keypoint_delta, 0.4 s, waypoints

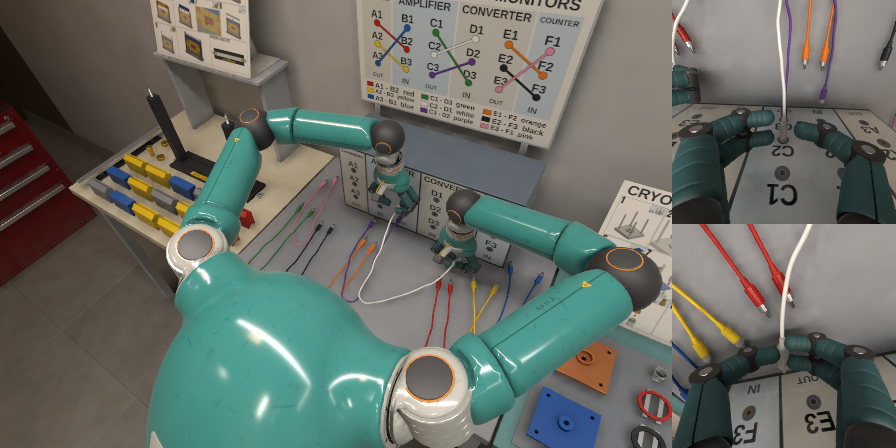R 214 836 598, 5 99 11, -72 -4 69, 4, tips 0 -12 129, 12 8 130, -12 10 130. L 76 738 714, 8 99 10, -82 1 57, 19, tips 0 19 130, 12 -17 131, -12 -17 131. Base. Camera 868, -7 74 67, 100 10 0

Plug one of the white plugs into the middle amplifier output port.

R509529509498500504504500498t500507496i500494497m500493497 L498498495494500502502500498t500500500i500500500m500500500
